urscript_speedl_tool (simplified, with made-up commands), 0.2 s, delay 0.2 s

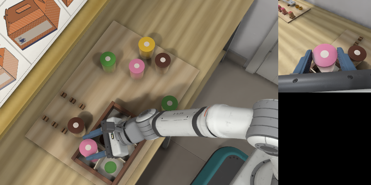R -150 1175 247, -82 54 -17, -20 0 98, 53. Base. Camera 1334, 0 94 34, 100 0 0

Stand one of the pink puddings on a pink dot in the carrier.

speedl(in_tool([-0.063, -0.001, 0.038, 0.00, 0.00, 0.00]), a=5)
rq_move(149)
set_base([0.000, 0.000, 0.00])
